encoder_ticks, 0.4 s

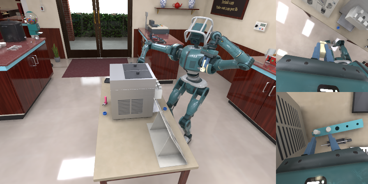R joints 107 66 -123 107 66 -65 78, 497 -386 184, 35 -21 -91, -50 -87 1, 42. L joints 139 61 -93 104 120 -114 36, 359 296 525, 16 -4 -99, -22 -97 1, 13. Torso joints 363. Base. Camera 1434 844 944, -55 -66 -52, -78 62 3
3264,2796,649,3265,2802,1308,2937,42,3634,2747,985,3227,3411,754,2461,13,363,0,0,2048

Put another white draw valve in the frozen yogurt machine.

3208,2707,666,3162,2815,1352,2943,42,3634,2746,985,3227,3411,754,2461,0,363,0,0,2048
